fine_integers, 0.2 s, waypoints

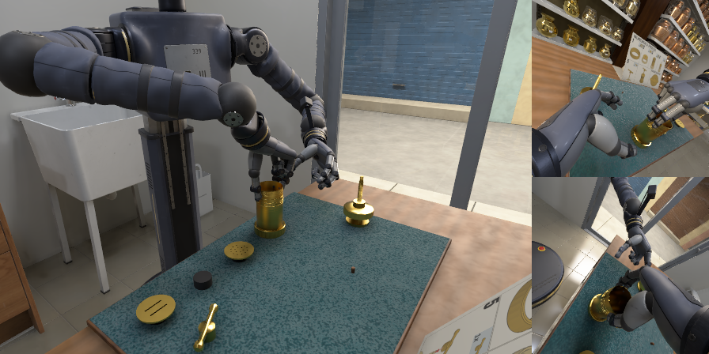R 488 -14 913, 0 1 -100, -24 97 1, 50, tips 16 14 124, 24 78 125, 7 80 125, -10 43 55, -22 41 51. L 465 108 902, 19 -89 -41, -98 -20 0, 82, tips 15 2 124, 24 -95 125, 6 -95 125, -10 -40 66, -21 -39 59. Camera 1012 -408 1214, -74 55 -39, 60 80 -1
48800,-1444,91329,3727,-31181,-121,5017,1593,1379,12433,2396,7823,12540,666,7968,12516,-992,4325,5549,-2170,4133,5088,46509,10817,90192,16887,-13796,11004,8220,1510,190,12434,2401,-9545,12533,614,-9515,12530,-1011,-4050,6598,-2119,-3859,5895

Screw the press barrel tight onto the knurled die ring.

49013,-1660,90782,-1209,-31391,-121,3561,1635,3366,12130,2240,6705,12329,632,6739,12295,-1005,4361,5527,-2128,4132,5086,46716,10749,90100,16889,-13795,10979,8232,1513,258,12434,2399,-9560,12531,612,-9530,12531,-1016,-4064,6506,-2084,-3863,5911
